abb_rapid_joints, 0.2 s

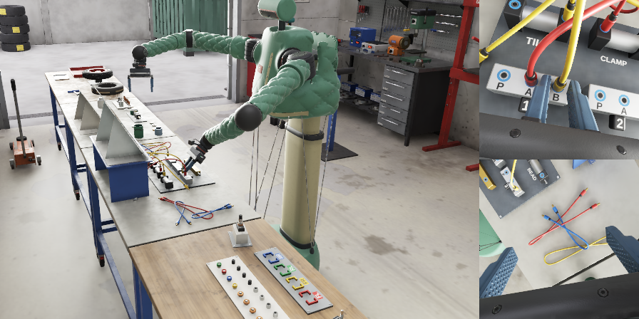R joints 94 68 -96 109 101 -72 -32, 740 -376 1190, 10 31 -95, 94 -33 0, 110. L joints 76 36 -121 120 12 -75 113, 656 93 876, 69 1 -72, 1 -100 -1, 22. Torso joints 848. Base. Camera 1396 2229 1866, -41 -83 -38, -90 43 2
T_ROB_R: MoveAbsJ [94.3,68.4,-95.5,108.9,100.7,-71.6,-32.0], vmax, fine, tool0;
T_ROB_R: g_MoveTo 110.0;
T_ROB_L: MoveAbsJ [76.5,35.7,-121.5,119.9,12.0,-75.2,112.7], vmax, fine, tool0;
T_ROB_L: g_MoveTo 21.7;
Set_torso [847.5];
Set_base [0.0,0.0,0.0];

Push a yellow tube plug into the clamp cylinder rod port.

T_ROB_R: MoveAbsJ [94.2,68.4,-95.5,108.9,100.7,-71.6,-32.0], vmax, fine, tool0;
T_ROB_L: MoveAbsJ [76.8,35.6,-121.8,120.4,12.0,-75.6,113.0], vmax, fine, tool0;
